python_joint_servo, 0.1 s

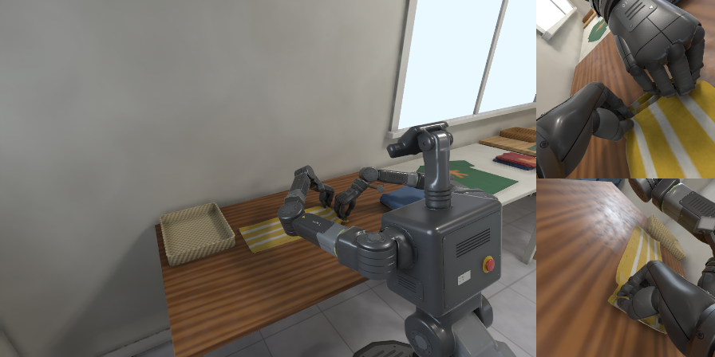R joints 90 40 -74 103 104 -58 -34, 495 -36 17, 1 16 -99, 3 99 16, 0, tips 15 37 123, 21 50 125, 3 50 126, -13 47 122, -27 48 109. L joints 95 13 -72 60 105 -71 -51, 614 -36 17, 0 -8 -100, 3 100 -8, 0, tips 15 -37 124, 21 -49 125, 3 -48 124, -12 -47 122, -27 -49 109. Torso joints 130. Base. Camera -310 699 701, 83 -38 -41, -44 -90 -5
right.servo_j([1.566, 0.706, -1.292, 1.794, 1.813, -1.009, -0.586])
right.gripper.move(0.000)
right.move_thumb(0.015, 0.037, 0.123)
right.move_index(0.021, 0.050, 0.125)
right.move_middle(0.003, 0.050, 0.126)
right.move_ring(-0.013, 0.047, 0.122)
right.move_little(-0.027, 0.048, 0.109)
left.servo_j([1.652, 0.227, -1.251, 1.047, 1.824, -1.233, -0.884])
left.gripper.move(0.000)
left.move_thumb(0.015, -0.037, 0.124)
left.move_index(0.021, -0.049, 0.125)
left.move_middle(0.003, -0.048, 0.124)
left.move_ring(-0.012, -0.047, 0.122)
left.move_little(-0.027, -0.049, 0.109)
torso.move(0.130)
base.move(0.000, 0.000, 0.000)

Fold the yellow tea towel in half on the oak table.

right.servo_j([1.561, 0.710, -1.290, 1.794, 1.820, -1.011, -0.589])
right.move_thumb(0.021, 0.077, 0.100)
right.move_index(0.018, 0.025, 0.112)
right.move_middle(0.006, 0.035, 0.118)
left.servo_j([1.656, 0.219, -1.256, 1.035, 1.823, -1.242, -0.881])
left.move_thumb(0.021, -0.079, 0.100)
left.move_index(0.018, -0.024, 0.111)
left.move_middle(0.005, -0.039, 0.118)
